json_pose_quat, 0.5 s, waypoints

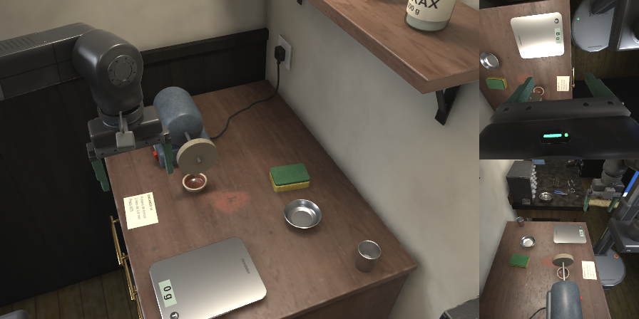R 154 -414 1151, -2 -1 -100, 1 100 -1, 104. Camera -421 -386 1698, 68 -26 -68, -37 -93 0
{"arm": {"position": [0.154, -0.414, 1.151], "rotation": [0.012, -0.004, -1.000, 0.004], "gripper": 0.104}}

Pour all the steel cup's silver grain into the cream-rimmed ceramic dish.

{"arm": {"position": [0.113, -0.473, 1.135], "rotation": [0.200, -0.049, -0.972, 0.118], "gripper": 0.082}}
